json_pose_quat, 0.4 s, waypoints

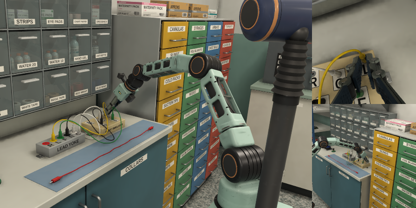R 767 -191 949, 64 7 -76, 6 -100 -4, 11. Base. Camera -214 887 1431, 52 -80 -29, -83 -56 6
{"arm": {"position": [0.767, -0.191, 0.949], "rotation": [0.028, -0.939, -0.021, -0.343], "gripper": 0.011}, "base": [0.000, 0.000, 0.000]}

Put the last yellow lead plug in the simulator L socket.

{"arm": {"position": [0.766, -0.191, 0.950], "rotation": [0.029, -0.939, -0.021, -0.342], "gripper": 0.023}}
